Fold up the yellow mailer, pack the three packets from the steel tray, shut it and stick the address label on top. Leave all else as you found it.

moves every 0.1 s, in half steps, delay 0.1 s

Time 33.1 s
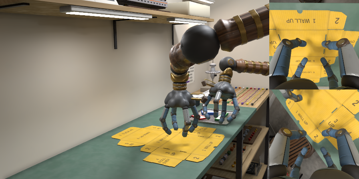C509 R598597589473587457546550573080t500450679i549500679m500549679r451500679e721542623 L547600555500600500523500403080t500549678i550500679m500450679r451500679e547505454

R492546484 L495560493e512526508
R496528489 L498542494
L501522497
L503514497
L501520497
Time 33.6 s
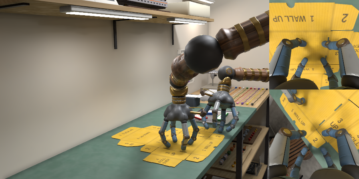C509 R597605586474587457547550573080t500450679i549500679m500549679r451500679e720545621 L546611555500600500522500402079t500549678i549500678m499451679r450500679e549509455

L501522497
hold
Lt500500501
Lt500499500i498499500m501503500r503500500
Lt500495499i493499499m501507499r507500499
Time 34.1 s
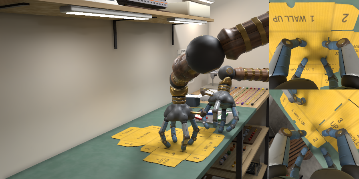C509 R597605586474587457547550573080t500450679i549500679m500549679r451500679e720545621 L545611555500600500522500402079t500550678i549501678m500451678r450500678e549510455

Li492499498m500508498r508500498
R500500500
R498500501
L501518497i501500501m500501501r500500501
Lt500498500i503500501m500499501r497500501
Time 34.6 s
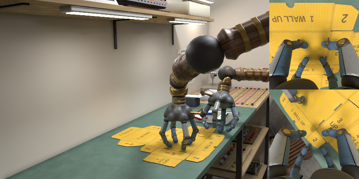C509 R597605587474587457547550573080t500450679i549500679m500549679r451500679e719545621 L546612555500600499522499402072t500548677i542500676m500457676r458500677e549510456

Lt500499501i504500502m500497502
Li505500502r495500501
R499502496 Lt500500501m500496502
R496510491 Li506500502m500495502r495500502
R494512485
R492506484e489500500 Lt500501501
R492502486
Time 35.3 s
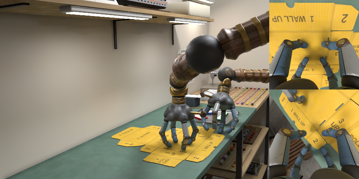C509 R596606585474587458547550573079t500450679i549500679m500548678r451500679e718546620 L546612555500600499522499402072t500548678i543500677m500457677r456500677e549510456

R494502490
R496502489m500500501
R496500491
R496496491 Li506500502
R496492491m500498500
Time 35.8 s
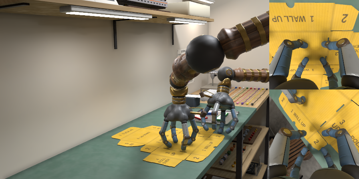C509 R595606584474587459547549573082t500450679i549500679m500552679r451500679e717545620 L546612555500600499522499402072t500548678i543500677m500457677r456501677e549510456

R497482493495500504500m500496500
R498472494490502508500
R497466493485500510500m500492499
R496464491481500512500m501490498 Lm500494502
R493466488481500512500m500488497e511510489
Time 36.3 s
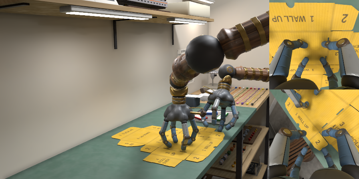C509 R595600584470583452545556569088t500450679i549500679m500557681r451500679e721547619 L546612555500600499522499402073t500548678i543500677m500457677r456501677e549510456

R489468483481500512500m500486497e507510491
R497482493485498510500m501485497
R511504513m502486498
R518528525
R516546524m500501500
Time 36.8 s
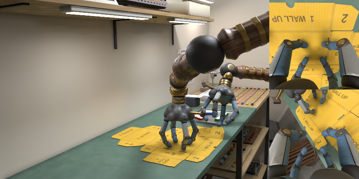C509 R596595585464575444540566563073t500450679i549500679m500543677r451500679e725548617 L545612555500600499522499402073t500548678i543500677m500456677r456500677e549510456

R509542514m499507501
R504520505
Rm500505501
R499500498
hold
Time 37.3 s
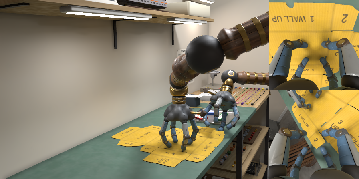C509 R598602588464574443540567563079t500450679i549500679m500549678r451500679e726550615 L545612555500600499522499402073t500548678i543500677m500456677r456500677e549510456

hold
R492506484
R483508472
R482492470500502500500e484500502
R484470474
R483456472498500501500
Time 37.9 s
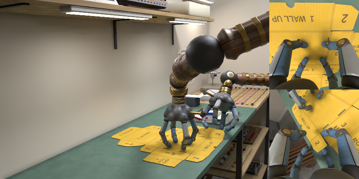C509 R595602583464574444541567562080t500450679i549500679m500550679r451500679e724550615 L545612555500600499522499402073t500548678i543500677m500456677r456500677e549510456

R480452465496500501500
R476458460497500503500
R474468454497500503500
R474484450495500504500e474506495
R479500446495500504500m499498500
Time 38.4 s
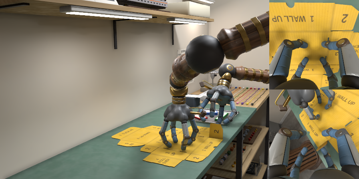C509 R588591573462572442539569560081t500450679i549500679m500551679r451500679e718551615 L545612555500600499522499402073t500548678i543500677m500456677r456500677e549510456

R485514450493500505500
R489522455490500506500m499498500
R493530464490500506500
R494534472491500505500
R497532482491500505500
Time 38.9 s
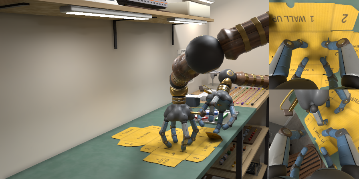C509 R585596561459566436536575555079t500450679i549500679m500549679r451500679e717558607 L545612555500600499522499402073t500548678i543500677m500456677r456500677e549510456

R498528488493500505500
R497516493497500503500
R499506496
Rm500502500
R503498501
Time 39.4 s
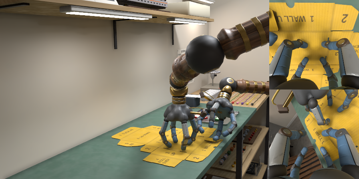C509 R584601559458562434534578552077t500450679i549500679m499547678r451500679e718560603 L545612555500600499522499402073t500548678i543500677m500456677r456500677e549510456

R507470519501500497500m500503501e500482523
R515444539505500496500m500503501e504468544
R524448562510500494500
R530468578514500491500
R518490585515500490500m501500500
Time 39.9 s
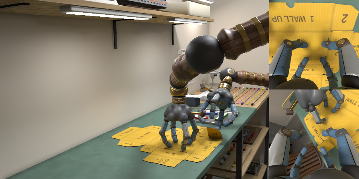C509 R589591572461569439538573558080t500450679i549500679m499550679r451500679e721552613 L545612555500600499522499402073t500548678i543500677m500456677r456500677e549510456

R499506588515500490500e481456546
R490514587515500490500e472456545
R490516587515500490500e471458541
R492516586515500490500e471460537
R492514586516500492500e470460533
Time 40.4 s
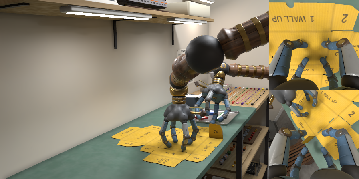C509 R588595597468580449544560567080t500450679i549500679m500550679r451500679e715541624 L545612555500600499522499402073t500548678i543500677m500456677r456500677e549510456

R492514586516500492500e467462532
R495516583515500490500e468466527
R502532557510500494500e481486512
R506546528e496504495
R508534510
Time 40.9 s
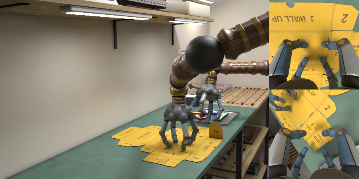C509 R588603616473586457547551573080t500450679i549500679m500550679r451500679e710535629 L545612555500600499522499402073t500548678i543500677m500456677r456501677e549510456

hold
hold
hold
hold
hold
hold
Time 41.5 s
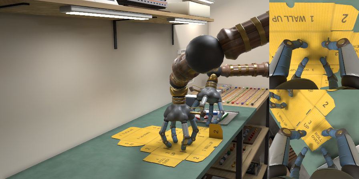C509 R589605616473586458547550573080t500450679i549500679m500550679r451500679e710536628 L545612555500600499522499402073t500548678i543500677m500456677r456501677e549510456

R499500496
hold
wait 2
R495506493
R491514488
R490512485
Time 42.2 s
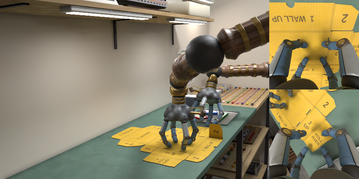C509 R588606615473586457547550573079t500450679i549500679m500549679r451500679e709537628 L545612555500600499522499402073t500548678i543500677m500456677r456501677e549510456

R491504486
R493502488
R496502489
hold
R497500493
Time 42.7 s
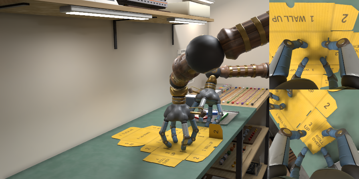C509 R587606614474587459547549573081t500450679i549500679m500551679r451500679e708537628 L545612555500600499522499402073t500548678i543500677m500456677r456501677e549510456

R497494493494500502500m500498500
R497488493493500505500
R498478494492500507500
R498470494488500509500m499493499
R497464493486500508500m500491499
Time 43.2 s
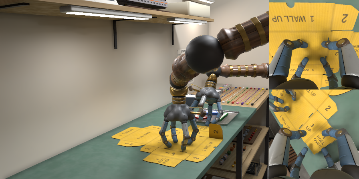C509 R586602613470584454545555570087t500450679i549500679m500557680r451500679e710538627 L545612555500600499522499402073t500548678i543500677m500456677r456501677e549510456

R496462489484500508500m500489498e502502499
R492464484485498510500m500487498e501504497
R490468480485498510500m500485497e500508494
R490476478488500507500m500484497
R488486475491500505500m500485497
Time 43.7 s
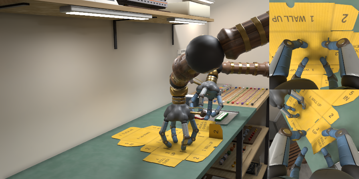C509 R585592611465576446542565564079t500450679i549500679m500549678r451500679e712538627 L545612555500600499522499402073t500548678i543500677m500456677r456501677e549510456

R487492477m500491499
R491494482m500497500
R499494503500500500500m500503501
R508496527501500497500m500508502
R508506544503500497500m500508502
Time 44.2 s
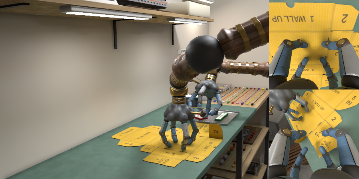C509 R584590611465576445541565563074t500450679i549500679m500543677r451500679e711538627 L545612555500600499522499402073t500548678i543500677m500456677r456500677e549510456

R498516550507500497500m500506501
R475516542507500495500e457474516
R454512530507500495500e437468515
R443510524507500497500e429470510
R438510522507500497500e425472505
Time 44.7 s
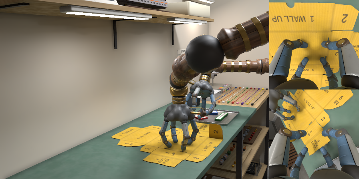C509 R576594622468580449543561567079t500450679i549500679m500549679r451500679e699531630 L545612555500600499522499402073t500548678i543500677m500456677r456500677e549509456

R424514503510502494500e409472498
R411518485512502493500e397472488
R425524471511500496500e416484483
R450528464509500496500e443496481
R464530462507502497500e456502480
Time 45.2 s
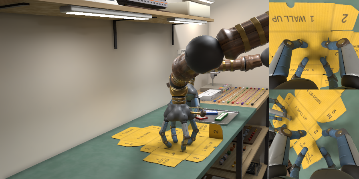C509 R557601619473585455546553571079t500450679i549500679m500549679r451500679e677526628 L545612555500600499522499402073t500548678i543500677m500456677r456500677e549510456

R467526465508502499500
R480516480
R493506492
R501500497500500500500
hold
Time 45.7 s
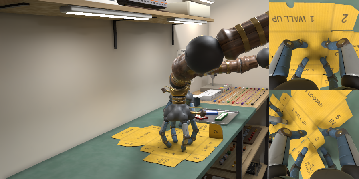C509 R552605614473587458547550573079t500450679i549500679m500549679r451500679e673526625 L545612555500600499522499402073t500548678i543500677m500456677r456500677e549510456

R501500497
R498508494
R494514490
R492510486
R493504488
R493502488m501501501
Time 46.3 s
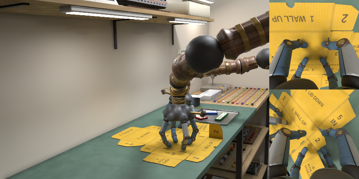C509 R551606613473587458547550573080t500450679i549500679m500550678r451500679e671527624 L545612555500600499522499402073t500548678i543500677m500456677r456500677e549510456

hold
R496502491
R496500491m501498501
R496496491
R496488491m501496500
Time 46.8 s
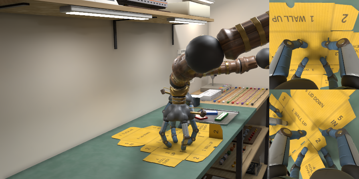C509 R551606612474587459548549573083t500450679i549500679m499553679r451500679e671526624 L545612555500600499522499402073t500548678i543500677m500456677r456501677e549510456

R497478493491500505500m501494500
R498470494486500509500m501492499
R497466493483500511500m501490498
R496464489481500512500m501488497e506506500
R492464484481500512500m500486497e503506497
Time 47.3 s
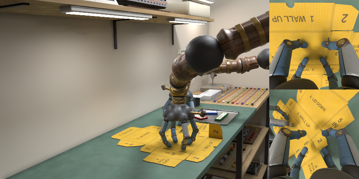C509 R550599612469582451545558568087t500450679i549500679m501557681r451500679e674528625 L545611555500600499522499402074t500548678i543500677m500456677r455501677e549510456

R492472484483498511500m499485497e502508493
R505494502488498509500m499486497e504510494
R517518523493500505500m499490498
R519538527m500498500
R513548518m500506501
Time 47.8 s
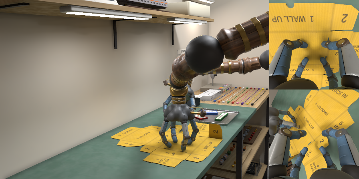C509 R552597614464575444540566563072t500450679i549500679m500542677r451500679e677530624 L545611555500600499522499402074t500548678i544500677m500455677r455501677e549510456

R507534506m500508502
R503510501
hold
hold
hold
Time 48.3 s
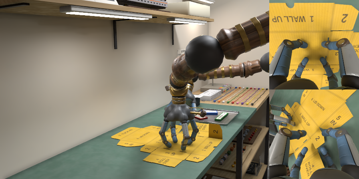C509 R553602616464574444540567562079t500450679i549500679m500549679r451500679e677532623 L545611555500600499522499402074t500548678i544500677m500455677r455501677e549510456

hold
hold
R502500499
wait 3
R488506485
R479508474500498500500
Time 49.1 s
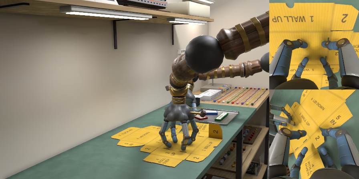C509 R553603616464574444540567562079t500450679i549500679m500549679r451500679e676532623 L545611555500600499522499402074t500548678i544500677m500455677r455501677e549510456

R480492471
R483470472e488486502
R483456472498500501500e491484505
R482452469496500501500e489488504
R478458459495500504500e485492499
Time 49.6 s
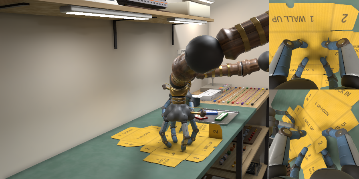C509 R548597608464574443540567562081t500450679i549500679m500551679r451500679e673530623 L545611555500600499522499402074t500548678i544500677m500455677r455501677e549510456

R472466455e480494493
R466482455496500501500
R460500457494500502500m500498499
R462514463491500505500m500497499
R468524472490500508500
